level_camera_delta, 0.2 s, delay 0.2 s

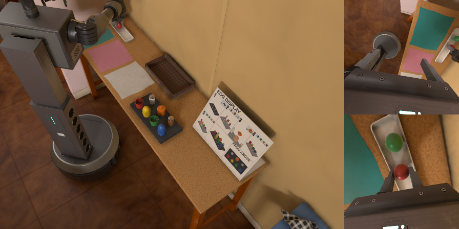R -393 1440 1858, -9 98 19, 90 0 43, 38. L -721 1136 1626, 0 100 0, 83 0 56, 110. Camera 1486, 1 82 58, 100 -1 0

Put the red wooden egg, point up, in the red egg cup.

R506453493500500500498 L500500500500500500500
